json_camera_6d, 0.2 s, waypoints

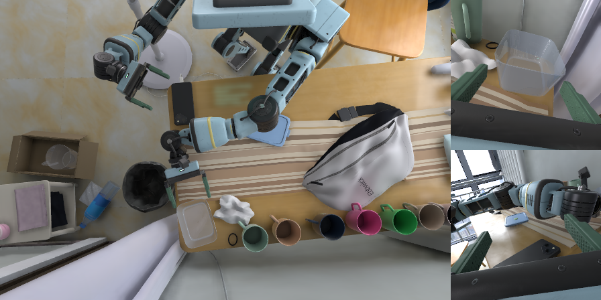R -227 -195 1034, 89 44 -12, -45 88 -12, 110. L -115 167 1050, 28 96 8, -96 29 -5, 110. Camera 1861, 0 -14 -99
{"right": {"position": [-0.227, -0.195, 1.034], "rotation": [-0.051, -0.157, -0.986, -0.451, 0.885, -0.118], "gripper": 0.110}, "left": {"position": [-0.115, 0.167, 1.050], "rotation": [0.070, 0.067, -0.995, -0.957, 0.285, -0.049], "gripper": 0.110}}

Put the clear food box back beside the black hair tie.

{"right": {"position": [-0.227, -0.195, 1.034], "rotation": [-0.050, -0.157, -0.986, -0.451, 0.885, -0.118], "gripper": 0.110}, "left": {"position": [-0.106, 0.135, 1.027], "rotation": [0.072, 0.068, -0.995, -0.956, 0.289, -0.049], "gripper": 0.110}}
